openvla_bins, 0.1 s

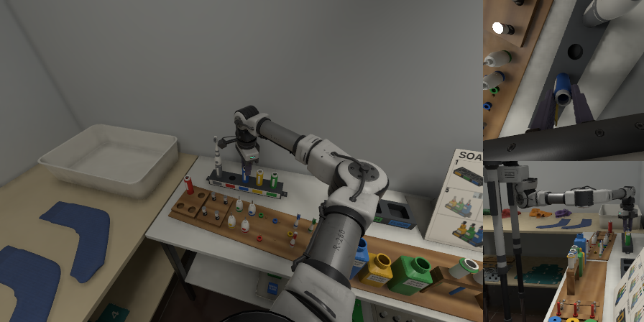R 18 33 778, 0 75 66, -35 -62 71, 25. Base. Camera 1425, 0 -76 -65

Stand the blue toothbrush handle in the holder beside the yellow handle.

128 128 128 128 128 128 0 128 128 128
